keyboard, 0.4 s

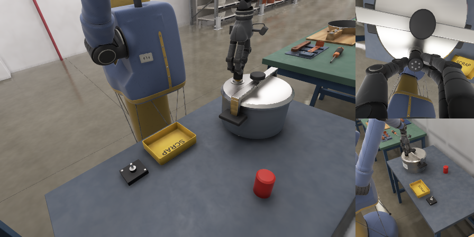R 217 327 762, -1 100 0, -63 0 -78, 26, tips 0 -25 176, 15 23 177, -15 24 177. Base. Camera 1322, -6 59 80, 99 10 0

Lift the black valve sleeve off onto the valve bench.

> a1 w1 q34 x15
